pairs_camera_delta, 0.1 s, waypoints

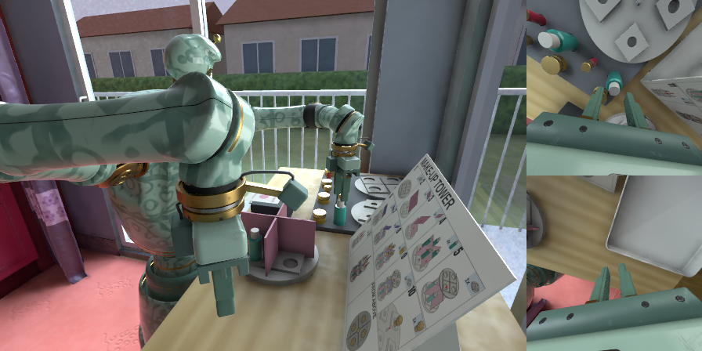R -47 146 335, 3 93 37, 26 35 -90, 17. L 227 53 812, 3 93 37, 16 36 -92, 37. Base. Camera 469, -4 -93 -37

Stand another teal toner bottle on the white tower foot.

R: position x=+0 y=+0 z=+0 rotation rx=-0.2 ry=+0.2 rz=-0.3 | L: position x=+2 y=+26 z=+11 | base forward=+0 left=+0 turn_left=+0.0
